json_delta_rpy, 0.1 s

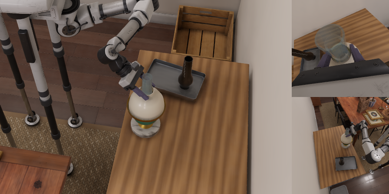R 619 -313 254, 73 -24 -64, -31 -95 0, 58. Camera 656 -1357 1595, -3 60 -80, 100 7 2

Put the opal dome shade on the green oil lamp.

{"arm": {"position": {"x": 0.2, "y": -0.4, "z": -0.4}, "rotation": {"roll": -0.1, "pitch": -0.1, "yaw": 0.0}, "grip": 0.78}}
